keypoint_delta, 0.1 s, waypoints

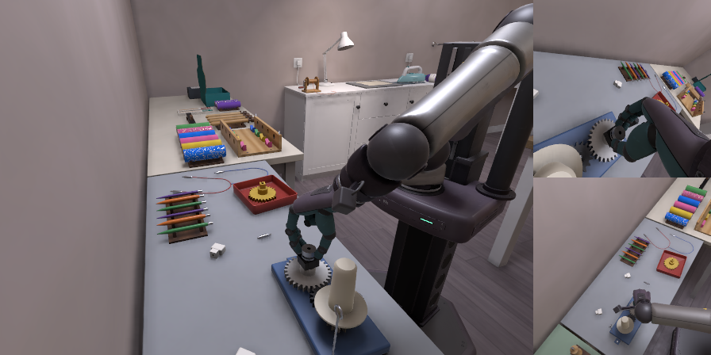R 73 350 430, 0 100 0, -80 0 60, 22, tips 16 27 125, 24 64 125, 7 64 126, -10 43 56, -22 42 51. Camera 435, -1 43 90, 100 1 0

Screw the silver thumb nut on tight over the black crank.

R500493500512500504488500495t500496500i500505500m500507499r500499502l501499501
